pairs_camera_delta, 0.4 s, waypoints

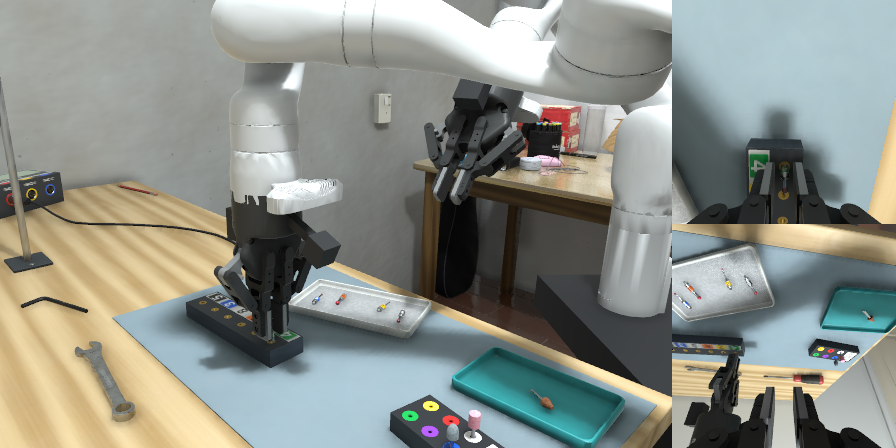R 141 -51 643, -42 87 -25, 77 19 -61, 15. L -74 103 609, -1 96 29, -68 21 -70, 15. Camera 333, 0 -96 -29

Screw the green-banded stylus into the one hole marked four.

R: position x=+0 y=+0 z=+0 rotation rx=+0.0 ry=+0.0 rz=+0.0 | L: position x=-1 y=+0 z=+0 rotation rx=+0.0 ry=+0.3 rz=+0.1 grip=-15
